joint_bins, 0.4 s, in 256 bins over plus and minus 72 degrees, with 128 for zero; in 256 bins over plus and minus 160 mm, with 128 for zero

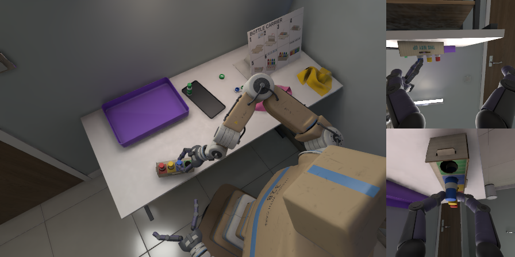R joints 109 13 -112 110 -50 -28 63, 475 -35 85, 56 32 -76, -50 87 0, 17, tips 0 -16 146, 0 17 146. L joints 23 50 -88 140 60 -35 -80, 385 161 75, 88 -40 -26, 41 91 0, 126, tips 0 101 127, 0 -100 130. Torso joints 420. Base. Camera 308 185 963, 20 -41 -89, -87 -49 2

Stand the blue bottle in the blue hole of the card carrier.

128 128 128 128 128 128 128 44 128 114 133 128 145 134 128 128 128 128 128 128 128 255 128 128 128 128 128 128 128 128 128 128
